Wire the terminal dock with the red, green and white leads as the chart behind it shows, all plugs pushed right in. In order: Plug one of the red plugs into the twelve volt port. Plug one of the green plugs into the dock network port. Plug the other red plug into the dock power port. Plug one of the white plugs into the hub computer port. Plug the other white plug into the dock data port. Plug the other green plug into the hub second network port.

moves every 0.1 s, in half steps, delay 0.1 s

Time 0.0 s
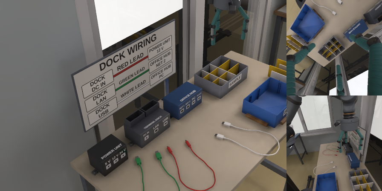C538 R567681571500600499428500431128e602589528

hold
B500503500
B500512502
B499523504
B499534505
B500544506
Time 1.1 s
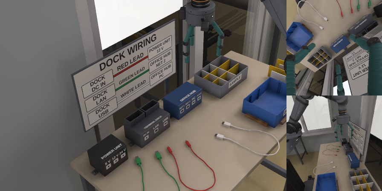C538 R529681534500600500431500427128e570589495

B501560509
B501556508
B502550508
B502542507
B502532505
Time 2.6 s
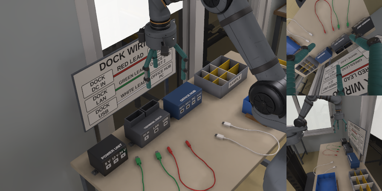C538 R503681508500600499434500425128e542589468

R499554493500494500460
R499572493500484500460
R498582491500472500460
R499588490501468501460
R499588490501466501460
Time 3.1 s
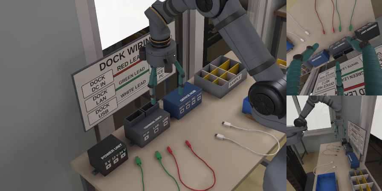C538 R503701505501600499449500414100e538595471

R499586490501466501460
R499588490501468501460
R499588487501468501500
R499586484501466501500
R499584482501466501500
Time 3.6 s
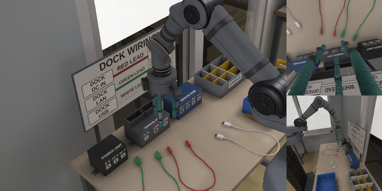C538 R503726502500600500479500402054e530606476

R500578479500470500500
R500562479500478500500
R498544480501488501500
R499522487
hold
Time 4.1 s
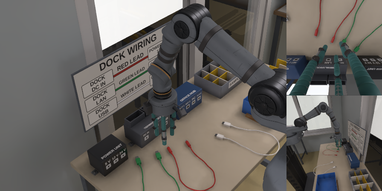C538 R503741497500600500496500400051e525615478

R500500500500500500500
hold
hold
hold
R515518489500498500477
R526538479
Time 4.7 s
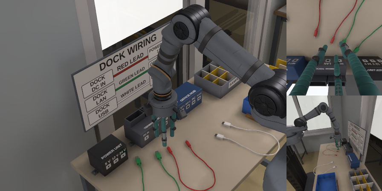C538 R504743496500600500497500400050e524616478

R522556480499498501500
R512562489
R506550497
R501532499
R500514500
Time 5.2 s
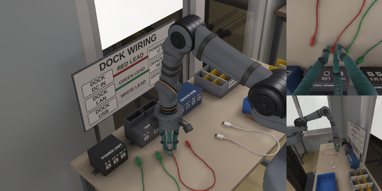C538 R507756493500600499498499400028e522626481

R501504499
hold
R500500500500500500497
R500500500
R500500500500500500487
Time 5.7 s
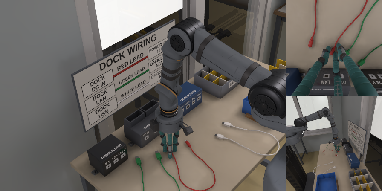C538 R507757493500600500498500400025e522627481

hold
hold
hold
hold
hold
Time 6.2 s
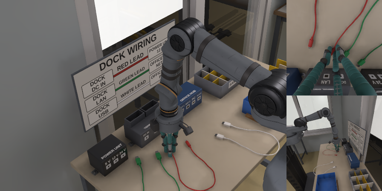C538 R508757493500600500498500400017e522627481

R494478497500496500490
R486458491500492500500
R469456474500484500500
R450466459500478500500
R436482450501474499500
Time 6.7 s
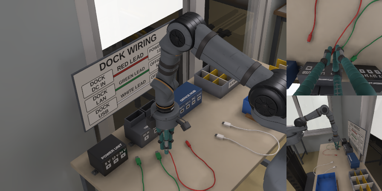C538 R499748486500600500512500401015e520619474

R429496446501472499500
R428500444500472500500
R429500443499472501500
R429500443500472503500
R427500447500472503500
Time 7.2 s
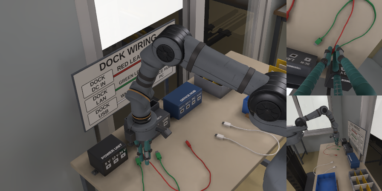C538 R479747471500600500538500408015e509623459

R431502457500474500500
R438502470500480500500
R454502491500486503500
R471500510500492503500
R484500512
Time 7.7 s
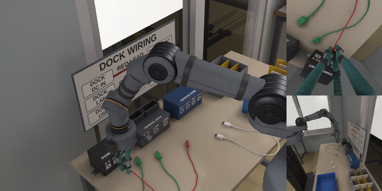C538 R466748467500600500551500414015e504630453

R491500508
R496500504
hold
R500500503
hold
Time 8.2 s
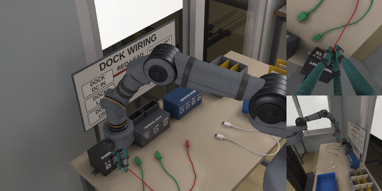C538 R465748468499600500551500414015e504631454

hold
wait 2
R498500504500498500500
R497502508
R494502508499498499500
R491500508
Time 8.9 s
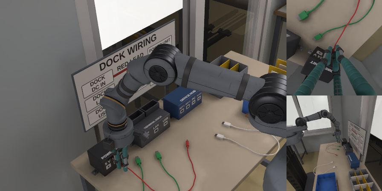C538 R465748469500600499552500415015e504633455

R491498508
R494500508501500501500
R491500511
R488498514
R487498515504500504500
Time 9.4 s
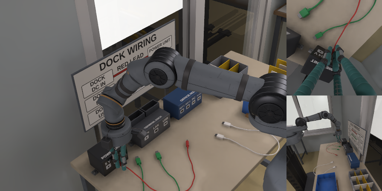C538 R463748470501600499553499415015e504636455

R484498518
R482498519505500506500
R479498522
hold
R484496518
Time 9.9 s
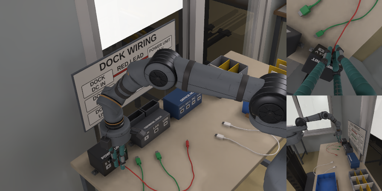C538 R462748471500600500552500415015e504637455

hold
hold
R492498510503500503500
R499500501500500500510
R501500499
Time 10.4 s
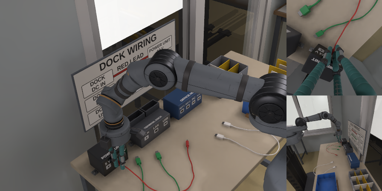C538 R462748472500600500552500415020e504636456

hold
hold
R499498499
hold
hold
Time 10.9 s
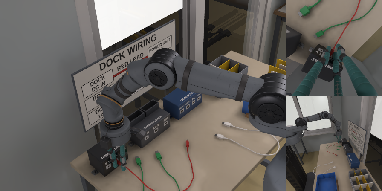C538 R462748471500600500552500415025e504636455

hold
hold
R509480498
R520460498500506500500
R536462510500518500500
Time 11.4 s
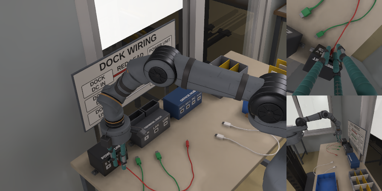C538 R465743471499600500549501413025e505630455

R548480523500530500525
R552494534499536499500
R552502536499538499500
R552504536499538499500
R552502534499536499500
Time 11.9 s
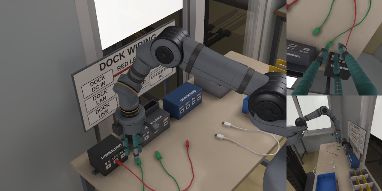C538 R478742479500600500520500402046e511622462

R551502535500536500500
R551504535501536499500
R548504532501528499500
R540502526500518500500
R523502517499510499500
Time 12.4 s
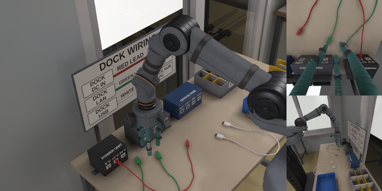C538 R491742488499600500491500400050e518618470

R508502506
hold
hold
hold
hold
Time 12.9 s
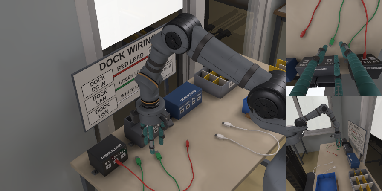C538 R492743489500600500490500401050e518618471

R513514488500500500484
R522532477500502500500
R518548481
R509556492500502500500
R503548497
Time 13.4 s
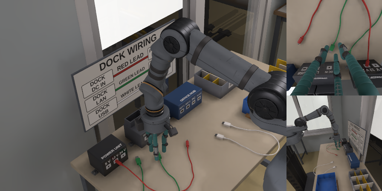C538 R496754485501600500488500401034e516625472

R501530499
R500512500
R501504499
R500500500
R500500500501500501497
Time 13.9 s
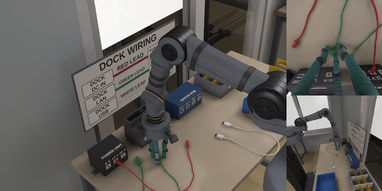C538 R496757485500600500488500401034e515628472

hold
R500500500500500500500
hold
R500500500500500500489
hold
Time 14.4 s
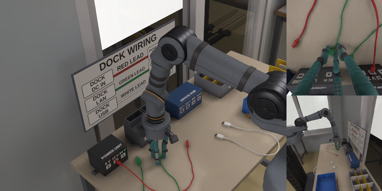C538 R496757485500600500488500401025e515628472

hold
hold
hold
hold
R501480504500494500489
R504462510500486500500
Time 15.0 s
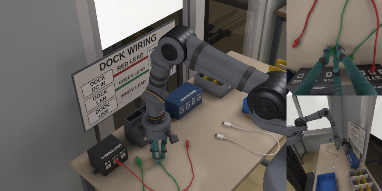C538 R496755485500600501490500400023e516626472

R511460517499476499500
R516470526499468499500
R520482533500466500500
R522490536500466500500
R524496535501466499500
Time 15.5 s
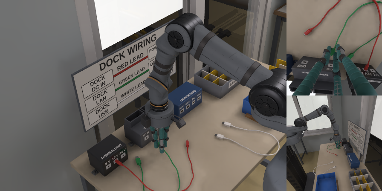C538 R501747494500600500522500403022e521620477

R522498536501466499500
R519500539500466500500
R515502540500466500500
R505504536500474500500
R493502528500482500500
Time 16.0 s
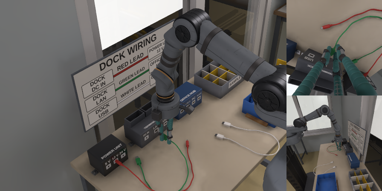C538 R505748504500600500549500413022e527622484

R491500517500490500500
R494500508
hold
R500500503
hold
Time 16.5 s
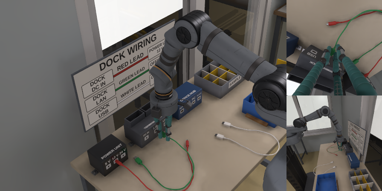C538 R504748506500600500552500415022e527623485

hold
hold
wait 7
R497500503500502500500
R496500504
R494500505501504499500
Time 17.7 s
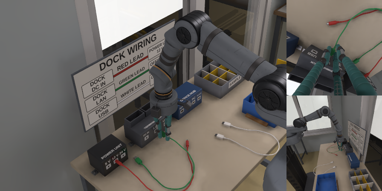C538 R503748506500600500551500414022e527624485

R493500507501504499500
R493500507
R494500505500502500500
R493500507
R493500507
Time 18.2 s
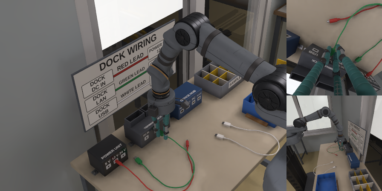C538 R501748508500600500549500413021e526625485

R493500507
R491500511501500501500
R491500514501498501500
R489500515503496503500
R489498515503496503500
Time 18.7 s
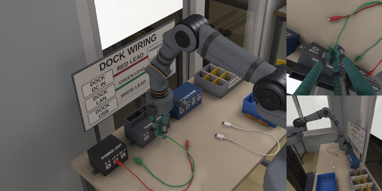C538 R500748509501600500550499413021e526627486

R486498518504496504500
R483498520
R481498523505496506500
R479498525
R479498525
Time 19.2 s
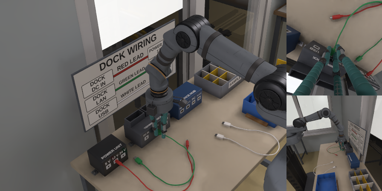C538 R499748510500600500552500415021e526628486

hold
hold
hold
R490498512504500502500
R497498503501500501510
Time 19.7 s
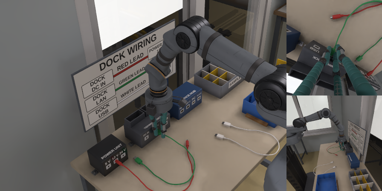C538 R499748510501600500552500415021e526628486

R499498501
R500500500
R501500499
hold
hold
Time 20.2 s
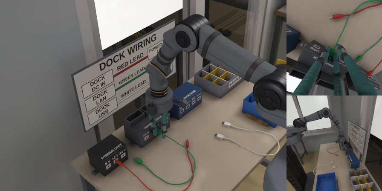C538 R499748510499600500552500415030e526627486

hold
R506482495
R515466489500502497519
R538468482499510499500
R558480477500518500500
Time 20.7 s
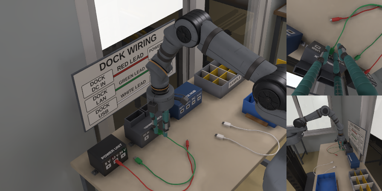C538 R505742507500600500548501412039e528620485

R569494478500522500500
R570504476499522499500
R559506482499516499500
R540504488499510499500
R522502494
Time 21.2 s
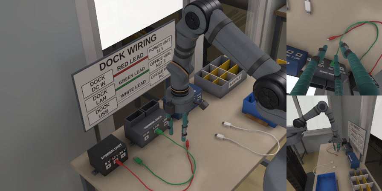C538 R520743502500600500534500406050e534613487

hold
R500500500
hold
hold
R517516495500498500478
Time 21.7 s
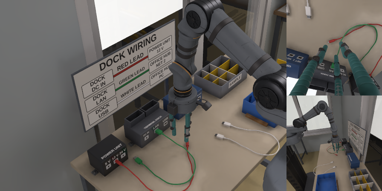C538 R520743502500600500534500406050e535613487

R532532490
R527548491
R514556495
R504548499
R500530500
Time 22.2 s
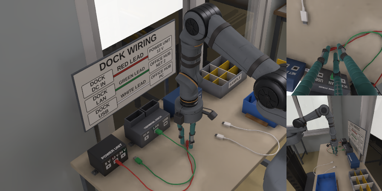C538 R526756500500600500535500406028e534623491

R500514500
hold
hold
R500500500500500500497
hold
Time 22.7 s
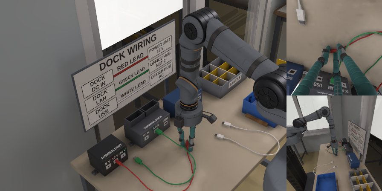C538 R526757500500600500535500406025e533624492

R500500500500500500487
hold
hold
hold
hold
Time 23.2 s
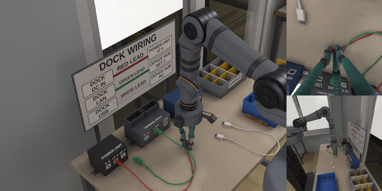C538 R526757500500600500535500406017e533624492

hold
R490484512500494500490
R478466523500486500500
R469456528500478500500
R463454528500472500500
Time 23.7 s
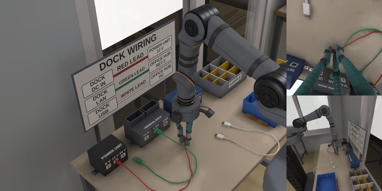C538 R520749505500600500547500412018e534620491

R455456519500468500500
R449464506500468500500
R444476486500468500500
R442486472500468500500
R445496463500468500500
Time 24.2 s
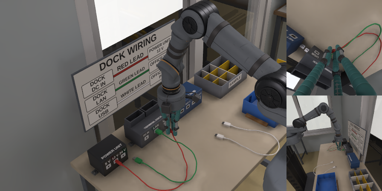C538 R507742504500600500569500428016e530617484

R448504461500468500500
R451514467501470501500
R454522477501474501500
R469526490499480501500
R484524504499488501500
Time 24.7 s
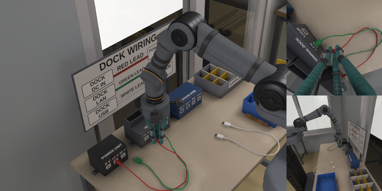C538 R495747497501600500586499450015e521623478

R492514510
R495504507
R497500503
R499500501
R499500501501500499500
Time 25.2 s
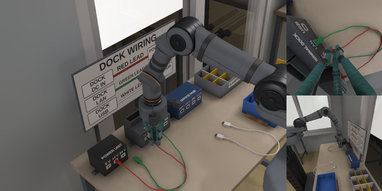C538 R494748498500600500587500450015e521625479

hold
hold
hold
hold
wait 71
R500500500500504500500
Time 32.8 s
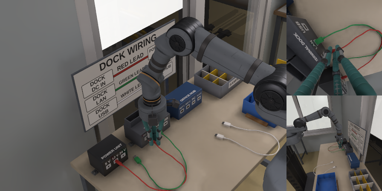C538 R494748498500600500587500450015e521625479

R500502500500510500500
R497502500500512500500
R496502501500512500500
R496500504
R494500505
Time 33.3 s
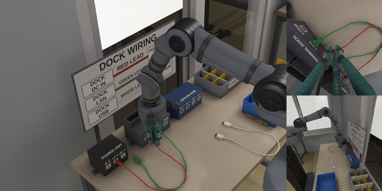C538 R493748498501600500582500443015e521626479

R493500507
R491500508
R490500509500500503500
R487500512501500504500
R487500515504500504500
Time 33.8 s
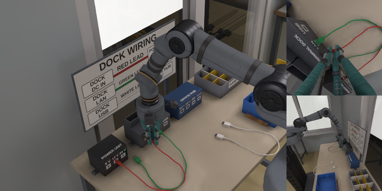C538 R492748499500600499582499443015e521627479

R484500518
R481500520504500504500
R479500522
R484500518504500504500
hold
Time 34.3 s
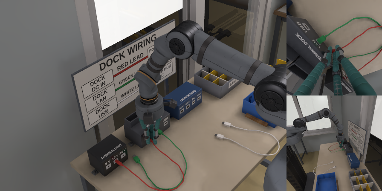C538 R491748500500600500582500442015e521628480

hold
R491500508503498503500
R499500501500500500510
R500500500
hold
